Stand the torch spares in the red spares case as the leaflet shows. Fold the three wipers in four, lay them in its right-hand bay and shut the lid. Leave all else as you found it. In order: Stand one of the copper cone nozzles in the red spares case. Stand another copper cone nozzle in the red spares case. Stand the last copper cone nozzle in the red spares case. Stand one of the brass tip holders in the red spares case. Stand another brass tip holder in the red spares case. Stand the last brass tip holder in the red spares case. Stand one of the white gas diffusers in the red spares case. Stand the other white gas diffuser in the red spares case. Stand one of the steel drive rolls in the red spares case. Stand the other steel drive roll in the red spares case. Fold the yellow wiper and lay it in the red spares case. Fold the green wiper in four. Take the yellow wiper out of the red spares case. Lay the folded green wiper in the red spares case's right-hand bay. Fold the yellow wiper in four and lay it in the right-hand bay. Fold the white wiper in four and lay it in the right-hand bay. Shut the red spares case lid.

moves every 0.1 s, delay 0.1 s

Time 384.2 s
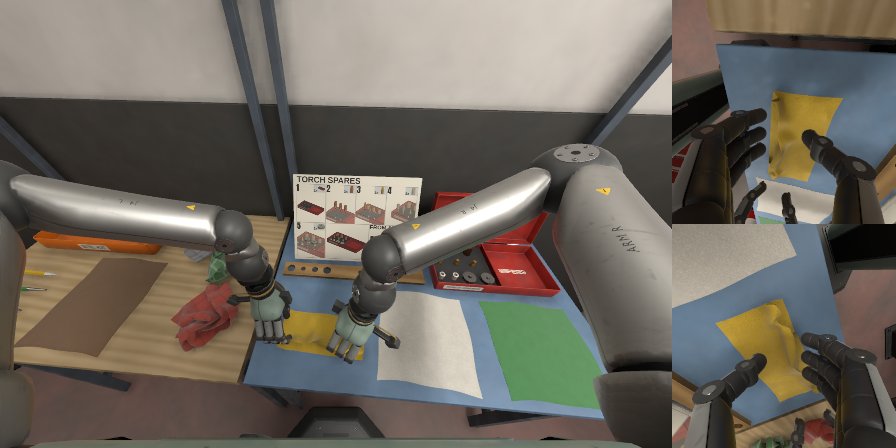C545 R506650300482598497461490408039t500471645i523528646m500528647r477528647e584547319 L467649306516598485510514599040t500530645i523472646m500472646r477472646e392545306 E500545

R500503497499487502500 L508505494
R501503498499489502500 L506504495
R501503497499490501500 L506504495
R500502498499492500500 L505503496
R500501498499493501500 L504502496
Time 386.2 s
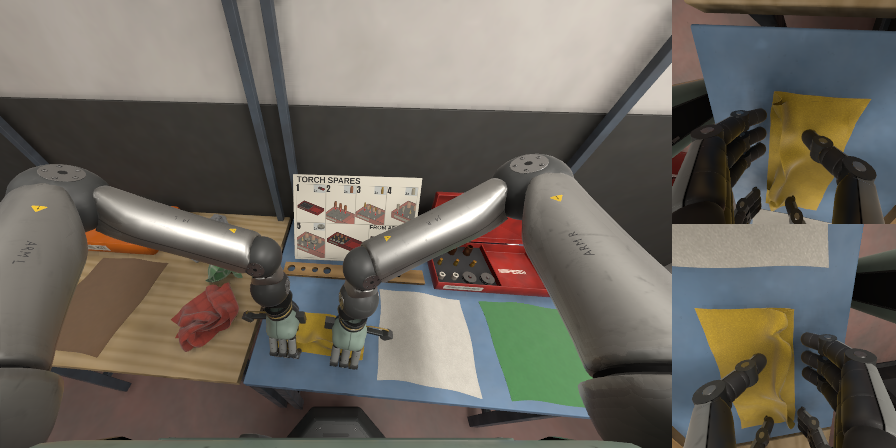C545 R505660298491599492491491401039t500471645i523528646m500528647r477528647e573552322 L471661303507599490510509599040t500530645i523472646m500472646r477472646e404551313 E500545

R500502499500500499500 L500502499
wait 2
Rt500501500i500499500m500498500r500498500 Lt500499500i500501500m500501500r500501500
Rt500505500i500496500m500495500r500495500 Lt500495500i500504500m500505500r500505500
Rm500495500
Ri500496500m500495500r500495500 Li500504500r500505500
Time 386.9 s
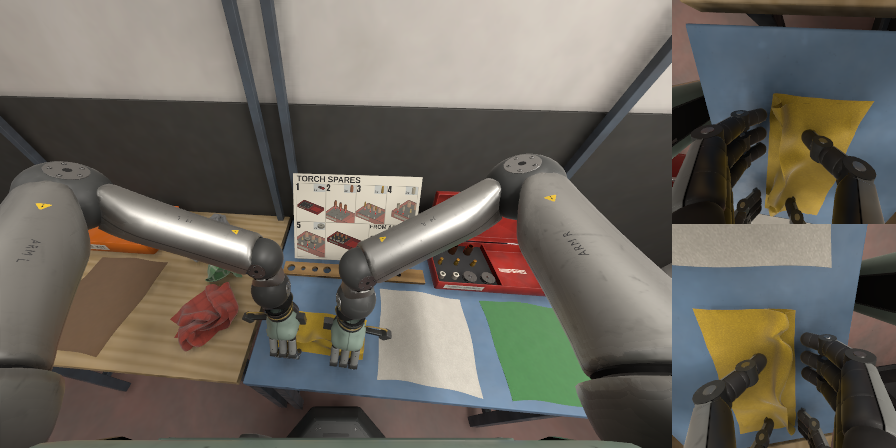C545 R505660298492599492490491401035t500473645i523526646m500525647r477526647e572552322 L471662303506599491510509599036t500528645i523474646m500474646r477474646e405551314 E500545

Rt500505500i500496500m500495500r500495500 Lt500496500i500504500m500505500r500505500
Rt500505500i500496500m500495500r500495500 Lt500496500i500504500r500505500
Ri500496500m500495500r500495500 Lt500496500i500504500m500504500r500505500
Rt500504500i500496500m500495500r500495500 Lt500496500i500504500m500505500r500505500
Rt500504500i500496500m500495500r500495500 Lt500496500i500504500r500505500
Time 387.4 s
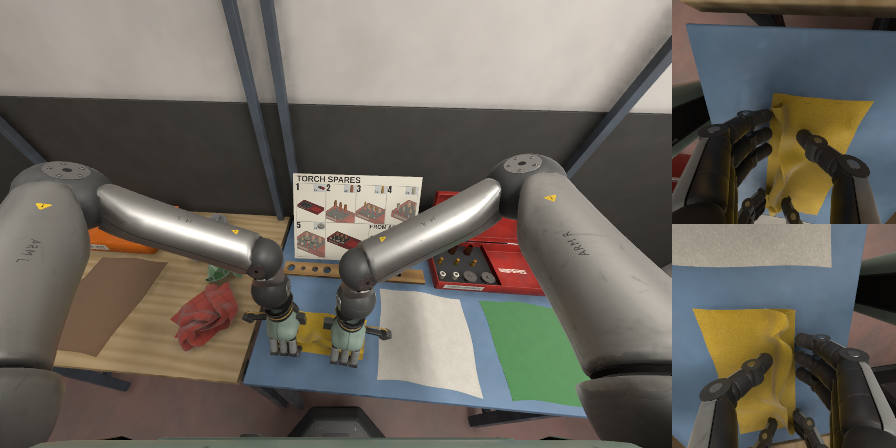C545 R505660298492599492490491401021t500479645i523520646m500518647r477519647e572552322 L471662303506599491510509599025t500522645i523479646m500480646r477481646e405551314 E500545

Rt500504500i500496500m500495500r500495500 Lt500496500i500504500m500504500r500505500
Rt500504500i500496500m500495500r500495500 Lt500496500i500504500m500505500r500505500
Rt500504500i500496500m500495500r500495500 Lt500496500i500504500r500505500
Rt500504500i500496500m500494500r500495500 Lt500496500i500504500m500505500r500505500
Rt500504500i500496500m500494500r500494500 Lt500496500i500504500m500505500r500505500
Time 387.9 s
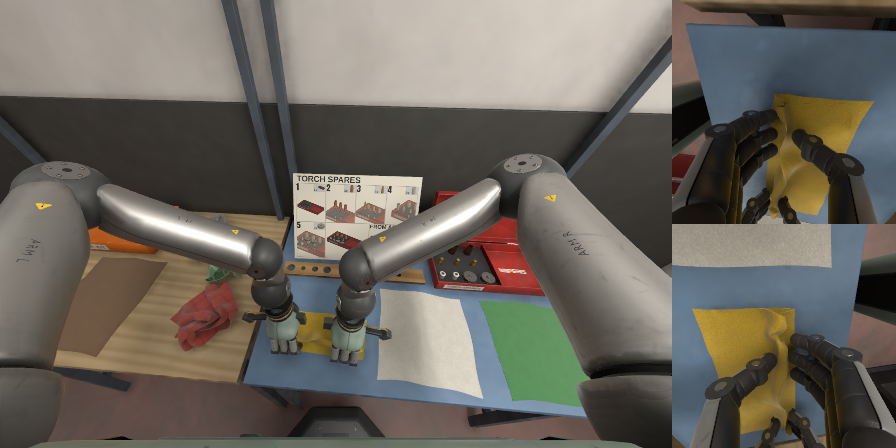C545 R505660298492599492490491401010t500484645i523515646m500511647r477512647e572552322 L471662303506599491510509599013t500517645i523485646m500486646r477488647e405551314 E500545

Rt500504500i500496500m500494499r500494499 Lt500496500i500504500m500505500r500505500
Rt500504500i500496500m500494499r500494499 Lt500496500i500504500m500505500r500505500
Rt500505500i500496500m500494500r500494500 Lt500496500i500504500m500505500r500505500
Rt500505500i500496500m500495500 Lt500496500i500505500m500505500r500505500
Rt500505500i500496500m500495500r500496500 Lt500496500i500505500m500505500r500505500
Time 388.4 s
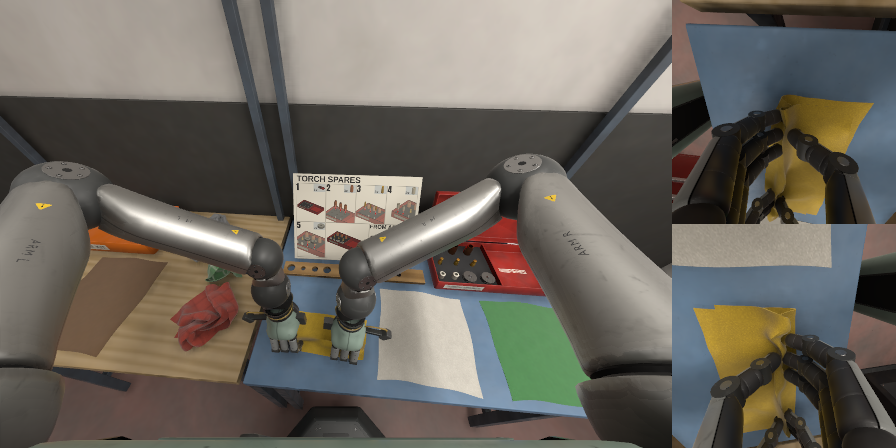C545 R505660298492599492490491401000t500488645i523509646m500505647r477504647e572552322 L471662303506599491510509599001t500512645i523490646m500493647r477495647e405551314 E500545

Rt500504499i500495500r500496500 Lt500496500i500505500m500505500r500505500
Rt500502499m500497499 Lt500495500i500505500m500506499
Ri500495500m500497498r500498500 Lt500494500i500505500
Ri500495500 Lt500498499i500505500m500504499
Rt500506498i500500499m500495498r500498499 Lt500494498i500501500m500506498r500502499
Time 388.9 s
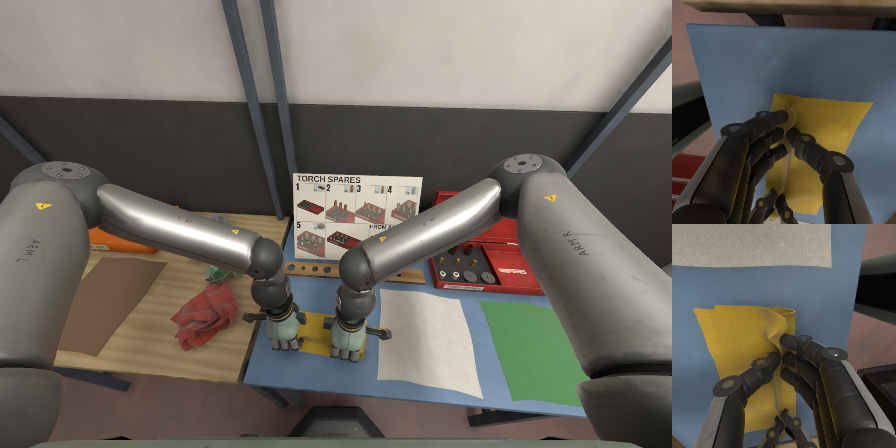C545 R505660298492599492490491401000t500487646i523504647m500505648r477501647e572552322 L471662303506599491510509599000t500511647i523497647m500493649r477499647e405551314 E500545

Rt500509497i500500499m500493498r500497499 Lt500491496i500502499m500509497r500503498
Rt500512495i500499498m500491496r500495497 Lt500487495i500503498m500510496r500505498
Rm500491496
hold
hold
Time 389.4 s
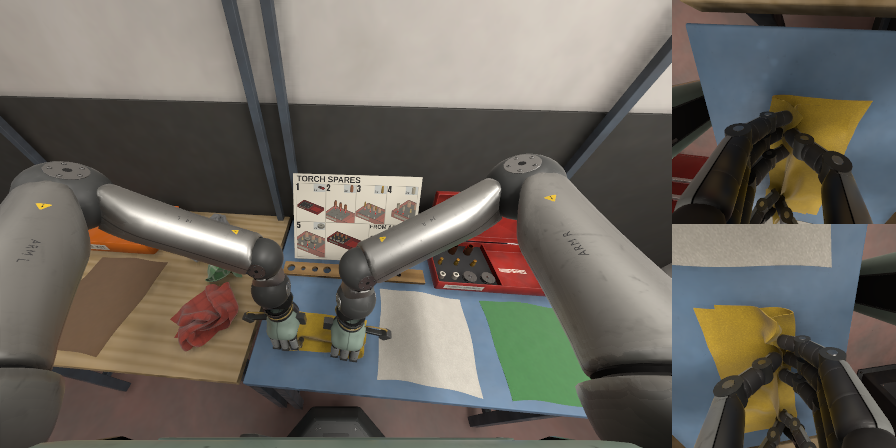C545 R505660298492599492490491401000t500489646i523501645m500506648r477499646e572552322 L471662303506599491510509599000t500509646i523500645m500492649r477502646e405551314 E500545

Lr500503498
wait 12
R501498499501500500500 L500498499
R501497499 L500497499501500501500
R500495500501500500500 L501495500
R501493500 L501493500501500500500
R501491501501500500500 L500491501
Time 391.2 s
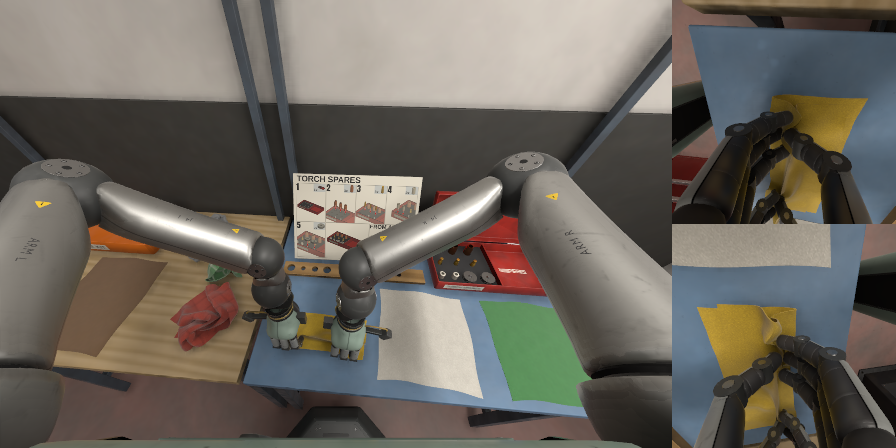C545 R505659299492599493490492401000t500489646i523501645m500506648r477499646e572551322 L471660303506599492510508599000t500509646i523501645m500492649r477502646e405550314 E500545

R501490502502500499500 L500490502501500500500t500490495
R501490502502500499500 L500490502502500500500
R501491502502500500500 L500490502
R501491503e500490499 L501490503501500500500
R501491504501500500500 L501491504502500500500
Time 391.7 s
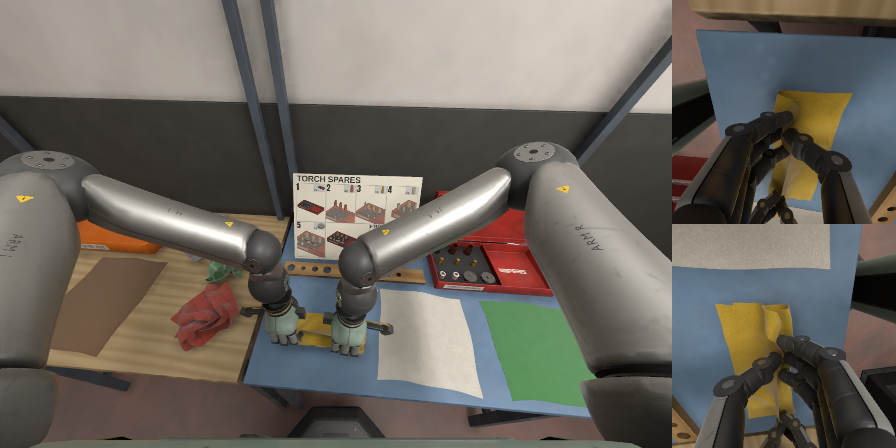C545 R505654300492600496490495401000t500489646i523501645m500506648r477499646e572546322 L471655305506600494510505599000t500509646i523501645m500492649r477502646e404546313 E500545

R501491504502500500500 L501491505
R502492505 L501492505501500500500
R502492506502500499500 L501492505502500500500
R501492506 L501491506
R501492505501500500500 L500491506501500500500
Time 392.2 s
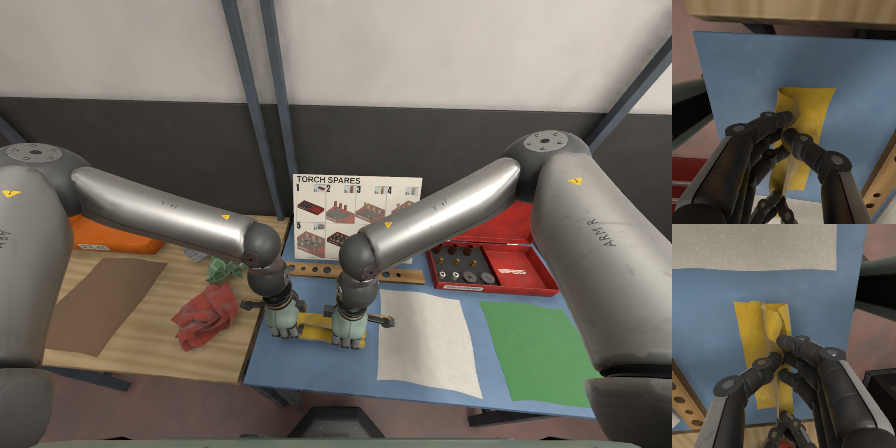C545 R506650304493600499491498400000t500489646i523501645m500506648r477499646e572542321 L472651308506600497510502599000t500509646i523501645m500492649r477502646e404543312 E500545

R501492505501501500500 L500492505501500500500
R501493504501500500500 L501493504502500500500
R501494503501500500500 L501494504
R502495502501500500500 L500496503
R501497501501500500500 L500497501
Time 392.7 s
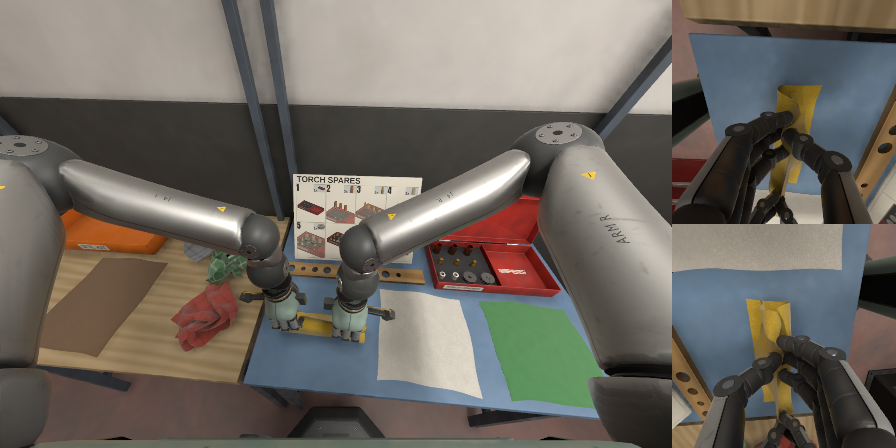C545 R506647306493600501490500400000t500489646i523501645m500506648r477499646e574540321 L472648311506600499510500599000t500509646i523501645m500492649r477502646e403541312 E500545

R501498500 L500498500
hold
hold
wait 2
R501499500 L501498499
R500497500 L501496500
